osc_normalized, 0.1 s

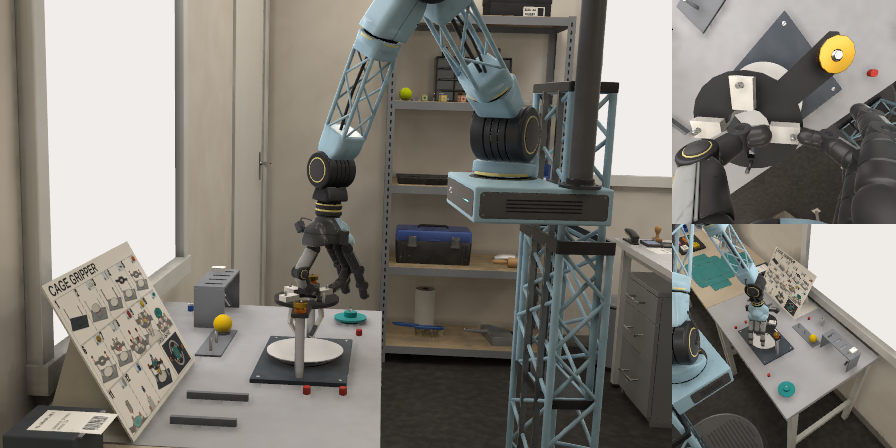R 491 172 151, 4 1 -100, -77 -64 -4, 30, tips 0 -27 157, 30 95 176, 0 26 159, -30 98 175. Base. Camera 515 1873 574, -3 -99 -15, -100 2 3

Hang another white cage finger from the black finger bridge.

[0.000, 0.000, 0.000, 0.000, 0.000, 0.000, 0.58, 0.000, -0.006, 0.001, 0.000, 0.000, 0.000, 0.000, 0.000, 0.000, 0.000, 0.000, 0.000, 0.000, 0.000, 0.000]
